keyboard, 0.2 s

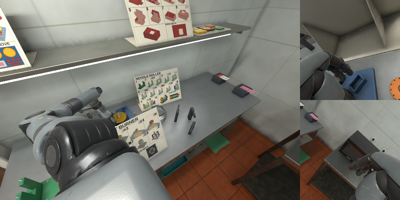R 567 181 -84, 0 100 0, 81 0 58, 96, tips 17 -13 122, 29 106 123, 6 107 125, -18 107 121. L -298 673 484, -1 100 0, -91 -1 42, 72, tips 17 -2 124, 28 -91 125, 6 -91 125, -13 -40 66. Base. Head 54 43. Camera 767, 0 68 73, 100 0 0

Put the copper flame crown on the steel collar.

L> a19 f16 s25 q8
